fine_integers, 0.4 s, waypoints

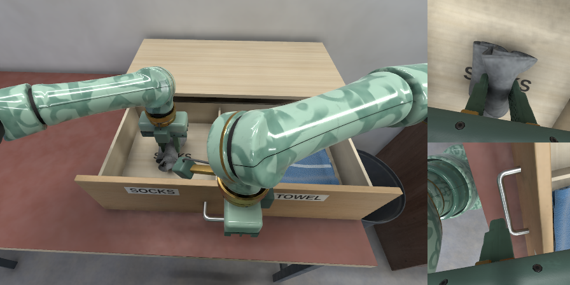R 288 -40 145, 0 -1 -100, 100 -4 0, 0. L 511 122 54, 0 0 -100, -3 -100 0, 28. Base. Head 0 52. Camera 155 0 532, 62 0 -79, 0 -100 0
28834,-4009,14452,22569,21762,-136,0,51055,12190,5378,-31413,400,-21,2797,0,0,0,17,9067

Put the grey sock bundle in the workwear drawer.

28839,-4009,14462,22570,21765,-141,0,51050,12179,4826,-31413,322,-80,4564,0,6,1,14,9068
